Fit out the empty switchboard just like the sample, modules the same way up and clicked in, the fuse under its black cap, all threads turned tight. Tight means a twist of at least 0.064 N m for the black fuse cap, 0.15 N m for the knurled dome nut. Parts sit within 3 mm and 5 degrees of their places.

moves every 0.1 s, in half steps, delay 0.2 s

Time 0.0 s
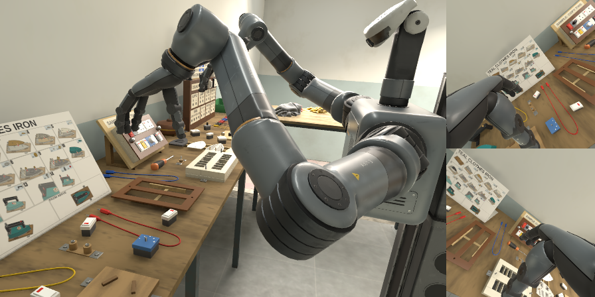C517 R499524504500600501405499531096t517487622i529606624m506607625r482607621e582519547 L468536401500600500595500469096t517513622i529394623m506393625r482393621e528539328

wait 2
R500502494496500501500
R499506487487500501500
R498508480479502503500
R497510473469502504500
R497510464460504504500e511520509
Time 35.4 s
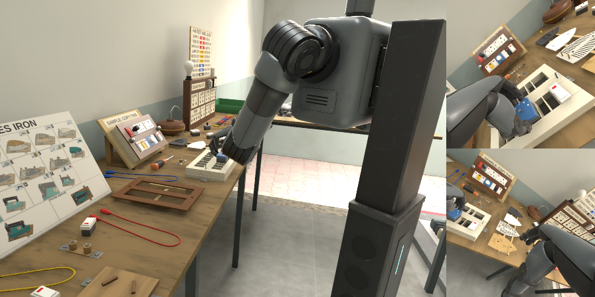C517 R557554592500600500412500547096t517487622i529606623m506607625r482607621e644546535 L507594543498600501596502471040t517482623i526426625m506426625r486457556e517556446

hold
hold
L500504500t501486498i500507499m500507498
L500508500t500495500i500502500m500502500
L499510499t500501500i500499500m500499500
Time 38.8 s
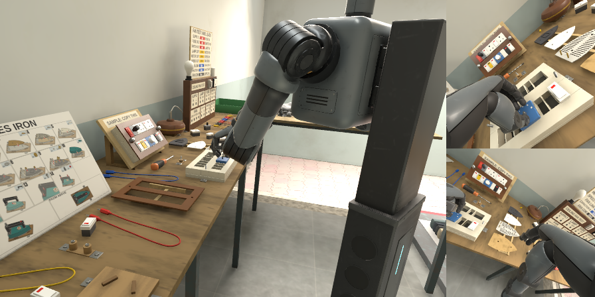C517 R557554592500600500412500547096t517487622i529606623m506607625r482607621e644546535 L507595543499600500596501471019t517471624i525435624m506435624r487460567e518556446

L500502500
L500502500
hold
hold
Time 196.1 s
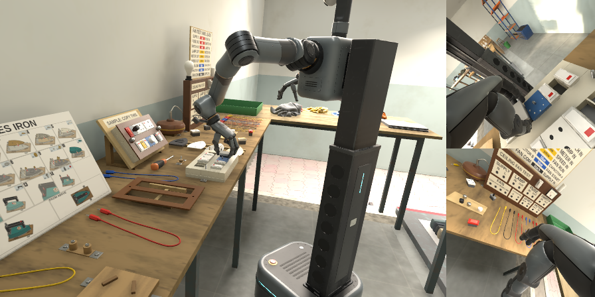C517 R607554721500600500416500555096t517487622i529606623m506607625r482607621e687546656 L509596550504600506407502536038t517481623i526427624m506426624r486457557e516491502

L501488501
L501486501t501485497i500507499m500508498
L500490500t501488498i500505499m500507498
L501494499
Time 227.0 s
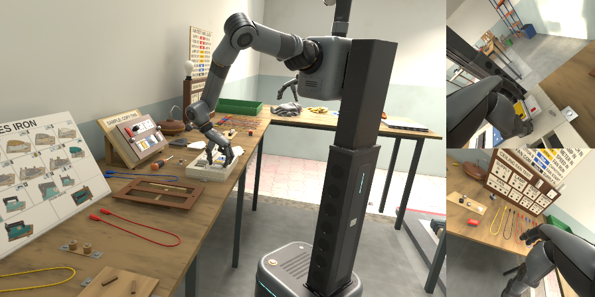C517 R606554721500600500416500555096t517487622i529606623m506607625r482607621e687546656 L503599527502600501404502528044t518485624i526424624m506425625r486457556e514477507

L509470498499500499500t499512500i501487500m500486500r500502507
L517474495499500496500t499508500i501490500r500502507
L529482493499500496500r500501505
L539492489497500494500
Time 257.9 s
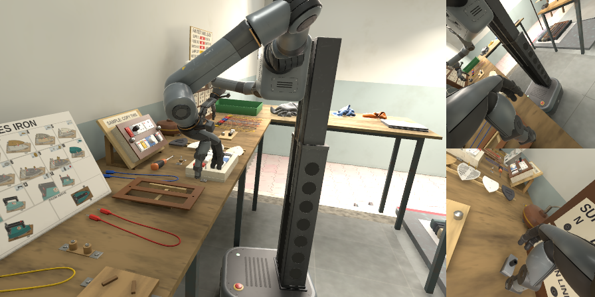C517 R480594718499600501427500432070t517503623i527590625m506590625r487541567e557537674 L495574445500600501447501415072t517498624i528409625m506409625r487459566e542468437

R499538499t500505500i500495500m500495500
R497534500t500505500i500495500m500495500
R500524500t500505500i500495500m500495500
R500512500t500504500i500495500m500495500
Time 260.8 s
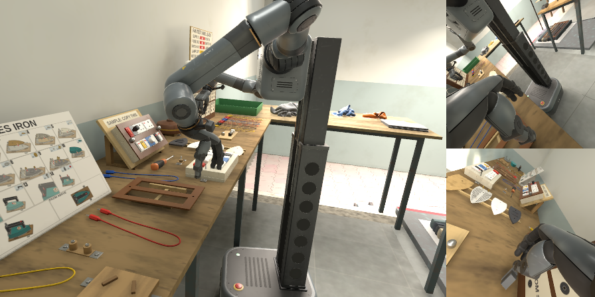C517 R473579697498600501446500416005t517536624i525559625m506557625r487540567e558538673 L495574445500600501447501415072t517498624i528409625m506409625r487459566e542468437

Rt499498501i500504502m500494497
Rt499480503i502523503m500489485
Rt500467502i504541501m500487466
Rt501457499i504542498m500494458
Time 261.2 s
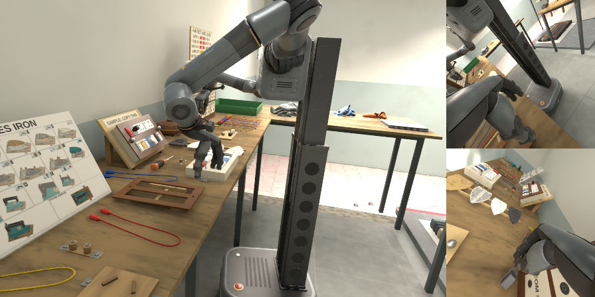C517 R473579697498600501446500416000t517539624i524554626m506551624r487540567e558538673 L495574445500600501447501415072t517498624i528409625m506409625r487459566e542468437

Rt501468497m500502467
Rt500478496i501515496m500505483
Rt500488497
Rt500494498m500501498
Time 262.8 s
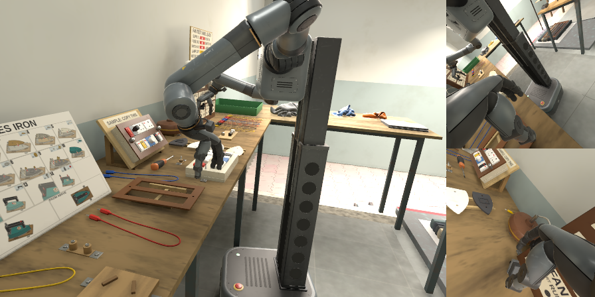C517 R475581696499600501405499470037t517506624i526576625m506544575r487540567e573546663 L495574445500600501447501415072t517498624i528409625m506409625r487459566e542468437

R506506497500572500500t500498500i500498500
R506508497500572500500t500503500i500493499m500500499r500500499
R506508497501570499500i500501500r500501500
R506506497501568499500t499505500i500501500
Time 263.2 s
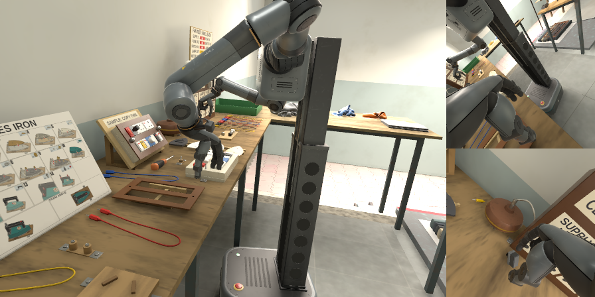C517 R477582696499600500403499524026t517516624i526573625m506544575r487540567e577553650 L495574445500600501447501415072t517498624i528409625m506409625r487459566e542468437

R504506496501564499500t499504499e464530443
R504506496501554499500t500503500i500501500m500500501
R503506497500538497500
R501504499500522497500
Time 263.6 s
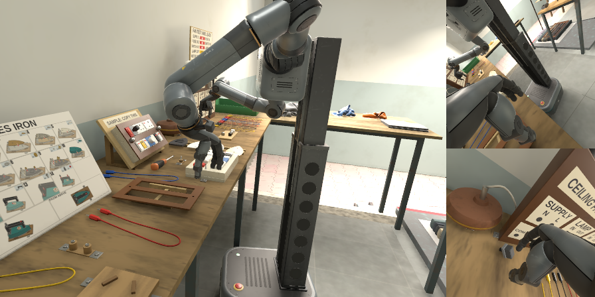C517 R478583696498600501428498569023t517518624i526572625m506544574r487541567e573560638 L495574445500600501447501415072t517498624i528409625m506409625r487459566e542468437

hold
R500502500500502500500
hold
hold
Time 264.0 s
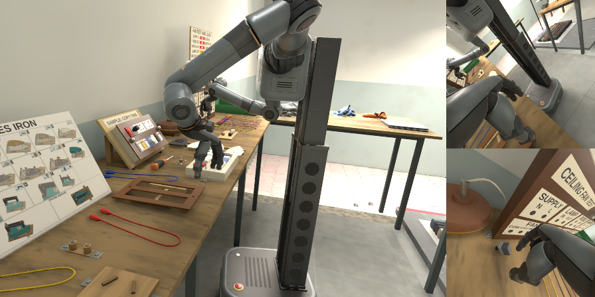C517 R479583695499600501442499582022t517520624i526573625m506544575r487541567e569562633 L495574445500600501447501415072t517498624i528409625m506409625r487459566e542468437

R500488500
R499478501
R493480507499502501500
R484488515494504505500
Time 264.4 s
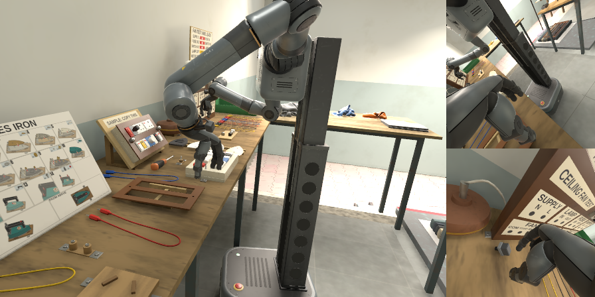C517 R479582695499600501443498582022t517520624i526573625m506544575r487541567e569562633 L495574445500600501447501415072t517498624i528409625m506409625r487459566e542468437

R468504530488508511500
R453522540484510515500
R457538536485508514500
R473546524491506511500r500499500
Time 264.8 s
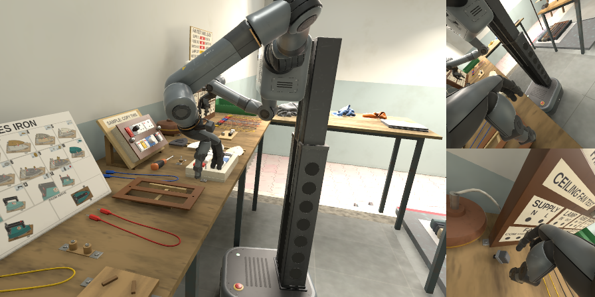C517 R473581700493600495446501584022t517520624i526573625m506544575r487541567e563562636 L495574445500600501447501415072t517498624i528409625m506409625r487459566e542468437

R490538509497504506500
R500524500
R501510499
hold
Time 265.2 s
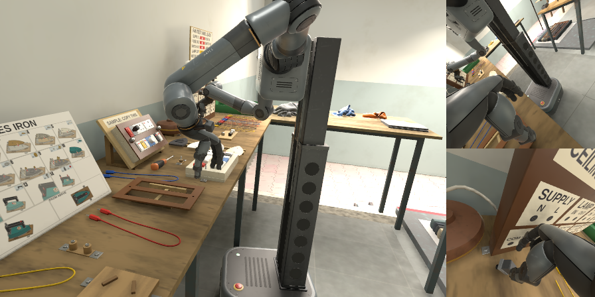C517 R468589704487598489449503586022t517520624i526573625m506544575r487540567e558562637 L495574445500600501447501415072t517498624i528409625m506409625r487459566e542468437

hold
R499506501
R499510501
R500514500
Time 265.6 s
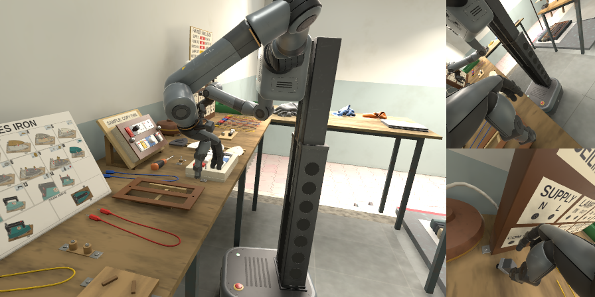C517 R468590704487598489449503586022t517520624i526573625m506544575r487540567e558563636 L495574445500600501447501415072t517498624i528409625m506409625r487459566e542468437

R500520500
R499528501
R500532500
R500532500
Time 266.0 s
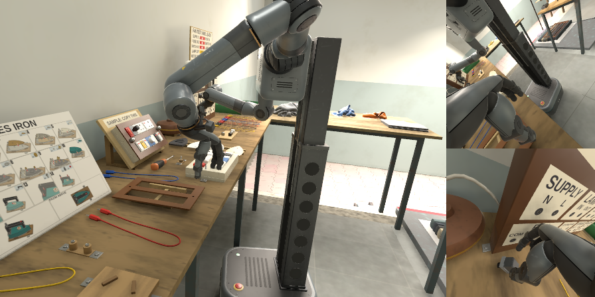C517 R468594704487598489449503586022t517520624i526573625m506544575r487540567e558563636 L495574445500600501447501415072t517498624i528409625m506409625r487459566e542468437

R500530500
R500522500
R500514500
hold
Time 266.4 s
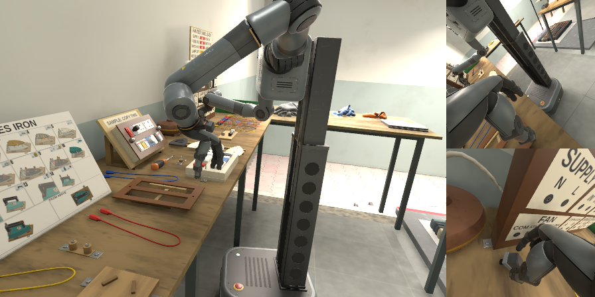C517 R468601704487599489449503586022t517520624i526573625m506544575r487540567e558563635 L495574445500600501447501415072t517498624i528409625m506409625r487459566e542468437

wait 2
Rt500506500i500495500
hold
Rt500506500i500495500
Rt500505500i500495500
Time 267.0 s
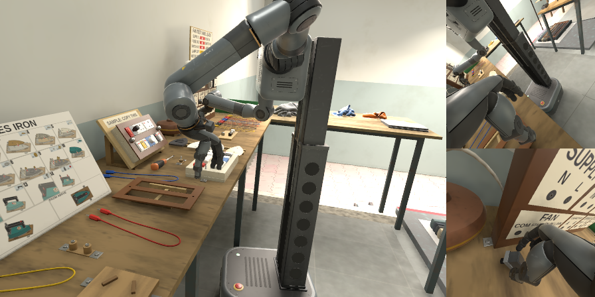C517 R467602705487599489449503586021t517520624i526572625m506544575r487540567e558563634 L495574445500600501447501415072t517498624i528409625m506409625r487459566e542468437

Rt500505500i500495500
Rt500505500i500495500
Rt500505500i500495500
Rt500501500i500499500
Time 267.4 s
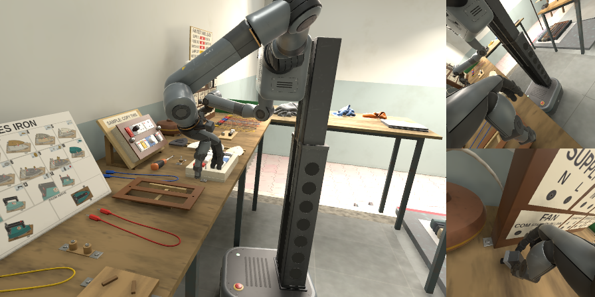C517 R467602704487598489449503586010t517528624i525565625m506544575r487540567e558563634 L495574445500600501447501415072t517498624i528409625m506409625r487459566e542468437

Rt500508498i499493498m500500499r500500499
Rt501515495i499486495m500500497r500500497
Rt502521493i498481492
Rt503519493m500500497r500500497
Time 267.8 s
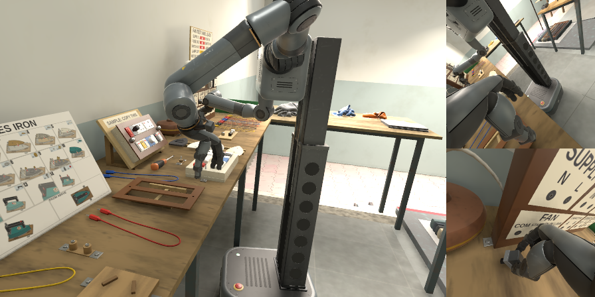C517 R468602704487598489449503586007t517530624i525563625m506544575r487540567e558563634 L495574445500600501447501415072t517498624i528409625m506409625r487459566e542468437

R500498500t504519493i498480492m500500497r500500497
R500492500t505519494m500500497r500500497
R500480500t506519494m500500497r500500497
R500466500
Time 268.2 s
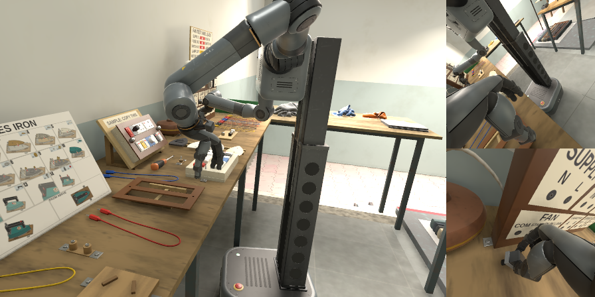C517 R467602704487599489449503586004t514532623i525562625m506544571r487540563e558563634 L495574445500600501447501415072t517498624i528409625m506409625r487459566e542468437

R500458500m500500497r500500497
R500456500
R501460499499500501500
R503468497m500500497r500501499
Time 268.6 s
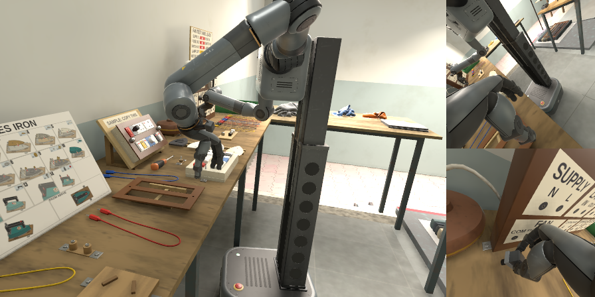C517 R468596704486598489449503586004t515532623i525562625m506544568r487540560e558563635 L495574445500600501447501415072t517498624i528409625m506409625r487459566e542468437

R506480492496496504500
R512492481488488511500
R520500468482482516500t506520494m500501498r500501499
R527502459476478522500e553496492
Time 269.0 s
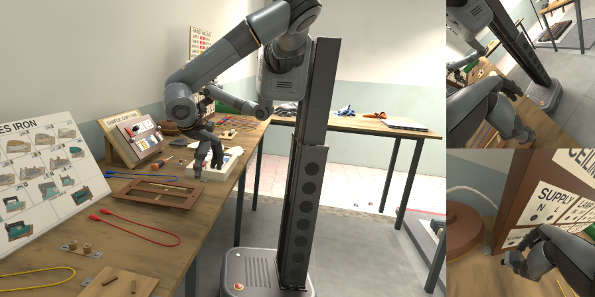C517 R468589703485598487448503586004t515532623i525562625m506544565r487541558e558563636 L495574445500600501447501415072t517498624i528409625m506409625r487459566e542468437

R532502452469476523500e570486509
R532502449468474521500r500501499e567484511
R530502450467472520500
R529502449464472520500
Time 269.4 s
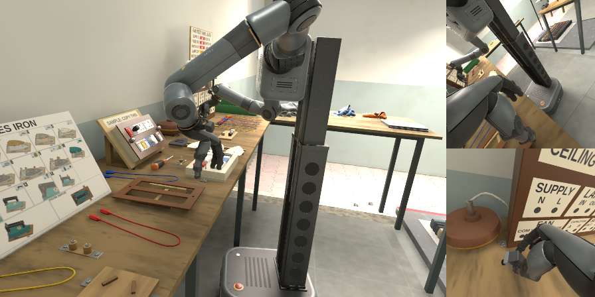C517 R473589694475591468434508575005t515532623i525562625m506545563r487542557e570562635 L495574445500600501447501415072t517498624i528409625m506409625r487459566e542468437

R528502447464474520500
R531504448464474517500
R529504449464474514500
R527504453466474510500
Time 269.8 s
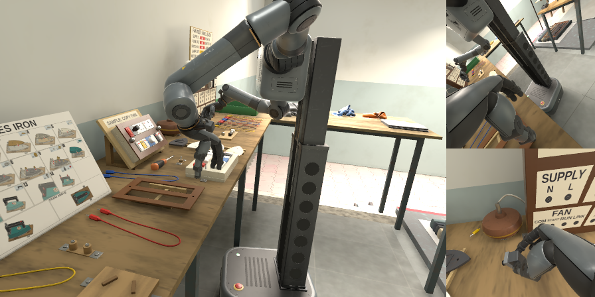C517 R479589681472576441419514557005t515532623i525562625m506545563r486542556e578560635 L495574445500600501447501415072t517498624i528409625m506409625r487459566e542468437

R521506461471478507500
R515508472477486505500t507520493
R508516485486492502500
R505526493
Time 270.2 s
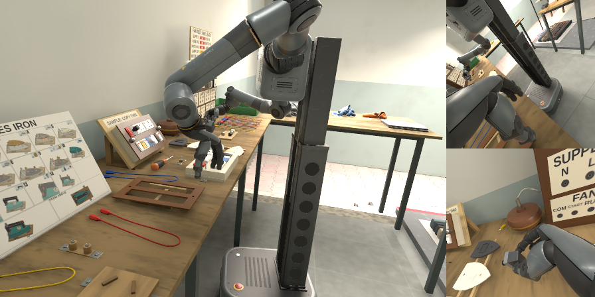C517 R485589670479557420409518537005t515532623i525562625m506545563r486542556e580559635 L495574445500600501447501415072t517498624i528409625m506409625r487459566e542468437

R501534499
R500540500
R500540500
R500538500
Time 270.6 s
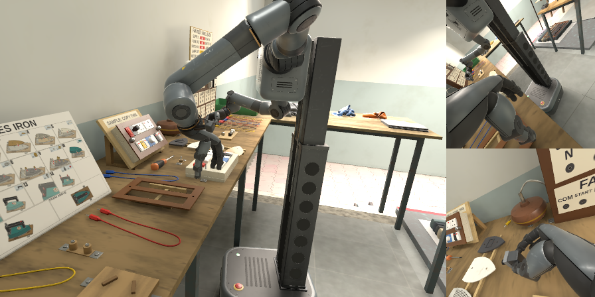C517 R487595668481551416407520533005t517531624i525562625m506545563r486542556e578559635 L495574445500600501447501415072t517498624i528409625m506409625r487459566e542468437

R500530500
R500520500
R500510500
hold
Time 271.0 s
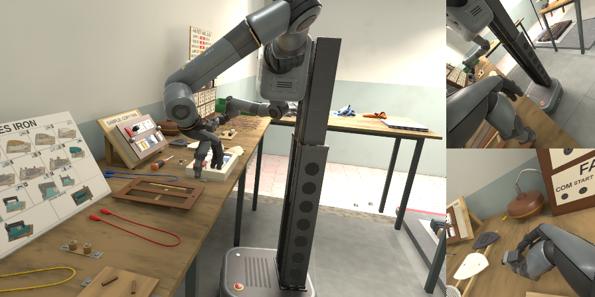C517 R487603668482551416407520532005t517531624i525562625m506545563r486542556e577560635 L495574445500600501447501415072t517498624i528409625m506409625r487459566e542468437

hold
hold
R500502500497500500500
R500504500494500503500
R500508500490502504500
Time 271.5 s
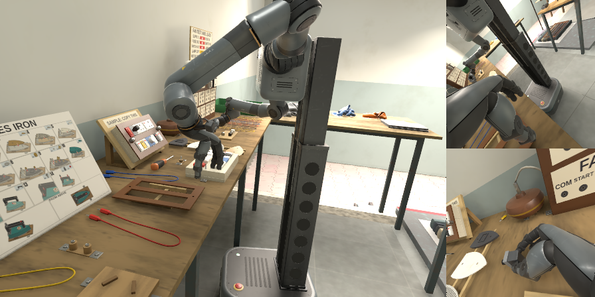C517 R487604668482552416408520533005t517531624i525562625m506545563r486542556e576560635 L495574445500600501447501415072t517498624i528409625m506409625r487459566e542468437

R501512499486504502500
R501512499484504504500
R501512499486504505500
R501510499490504504500
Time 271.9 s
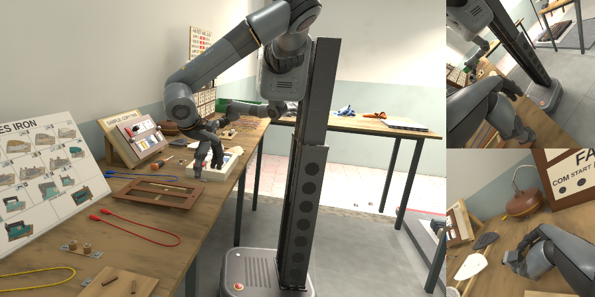C517 R487606668480545413408521532005t517531624i525562625m506545563r486542556e575560636 L495574445500600501447501415072t517498624i528409625m506409625r487459566e542468437

R501510499492502500500
R503512497
R503512497
hold
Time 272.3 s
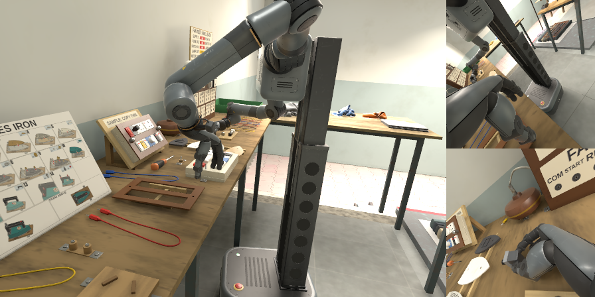C517 R486606668476538411408520533005t517531624i525562625m506545563r486542556e573561636 L495574445500600501447501415072t517498624i528409625m506409625r487459566e542468437

hold
Rt502510497i499490497
Rt500501500i500499500r500500501
Rt500499500i500501500r500500501
Rt500499500i500502500r500501500
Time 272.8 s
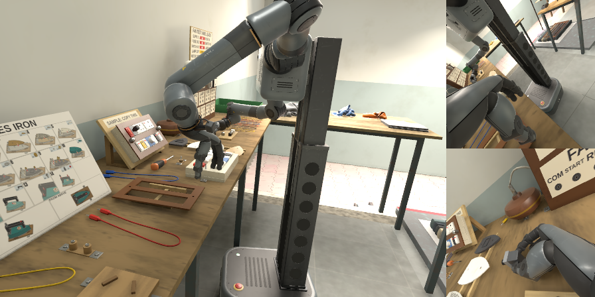C517 R486606668476538411408520533006t517531624i525562625m506545563r486542555e573561636 L495574445500600501447501415072t517498624i528409625m506409625r487459566e542468437

Rt500498500i500502500r500501500
Rt500498500i500502500r500501500
Rt501491500i501508500m500499504r500500504
Rt501491500m500500506r500498505
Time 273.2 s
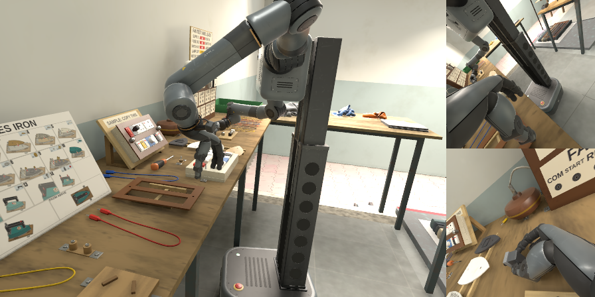C517 R486606668476538411408520533009t517529624i525565625m506545563r486543555e573561636 L495574445500600501447501415072t517498624i528409625m506409625r487459566e542468437

Rt500493500m500500506r500498511
Rm500500506
Rm500500505r500500509
Rm500500505r500503511
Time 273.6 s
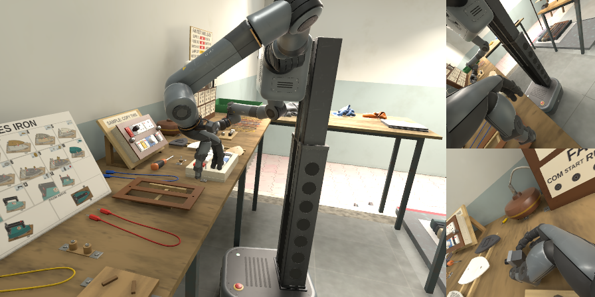C517 R487606668476538411408520533021t517520624i526572625m506544569r487539560e573561636 L495574445500600501447501415072t517498624i528409625m506409625r487459566e542468437

Rm500500503r500503511
Rr500505510
R497514503r500505507
R497512506r500505505
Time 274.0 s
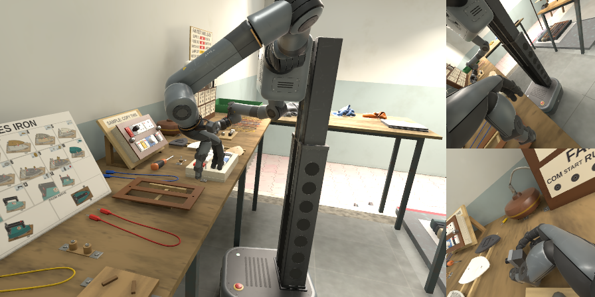C517 R487606668476539411408520534022t517520624i526573625m506544574r487537568e574561635 L495574444500600501447501415072t517498624i528409625m506409625r487459566e542468437

R498506513r500505504
R502498523
R503490527r500504502
R505482523
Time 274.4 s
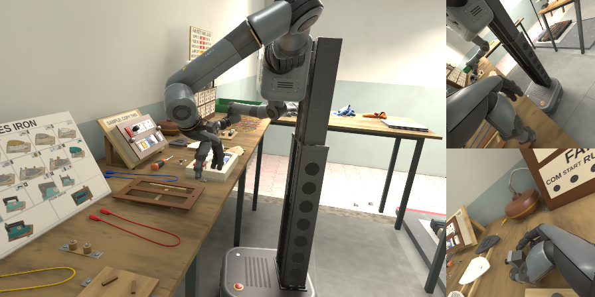C517 R487605669476538411408520534022t517520624i526573625m506544574r487541572e574561636 L495574444500600501447501415072t517498624i528409625m506409625r487459566e542468437

R504472513r500500498
R503460506r500498496
R501450501r500498496
R500444500r500498496
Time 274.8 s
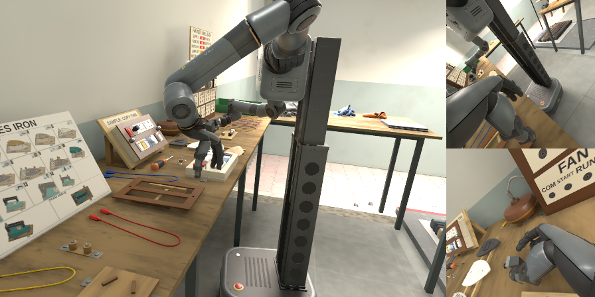C517 R488600673476537410408521533022t517520624i526573625m506544574r487544572e574560639 L495574445500600501447501415072t517498624i528409625m506409625r487459566e542468437

R500452500r500498497
R500466500
R500482500
R500494500
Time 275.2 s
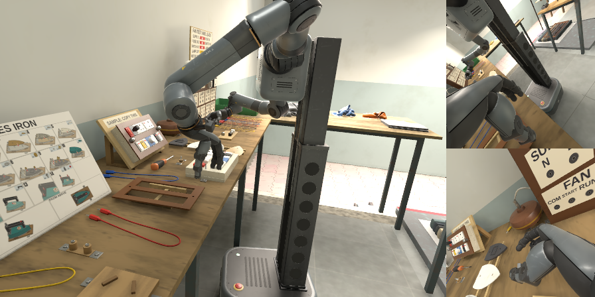C517 R488589673476537410408521533022t517520624i526573625m506544574r487541567e577559639 L495574445500600501447501415072t517498624i528409625m506409625r487459566e542468437

hold
hold
R500488500
R500476500
R500466500503500500500
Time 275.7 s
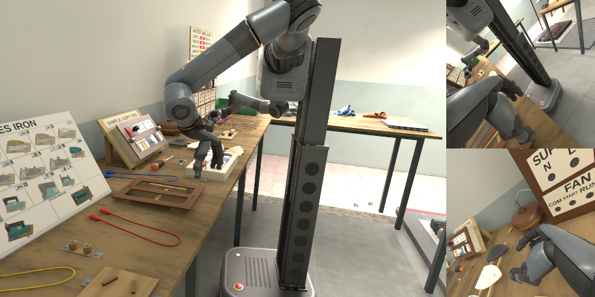C517 R488588673476536410408521533022t517520624i526573625m506544574r487540567e577558639 L495574445500600501447501415072t517498624i528409625m506409625r487459566e542468437

R500462500506500500500
R499472496517498495500
R498486491533498491500e517496492
R496492487550498487500e525494485
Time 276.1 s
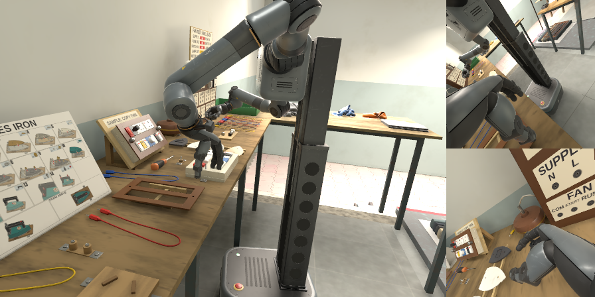C517 R488581673476538411408521533022t517520624i526573625m506544574r487540567e579558639 L495574445500600501447501415072t517498624i528409625m506409625r487459566e542468437

R497492481564498484500e533492486
R497492479573498482500e537490485
R495494477576498482500
R492496477576496482500
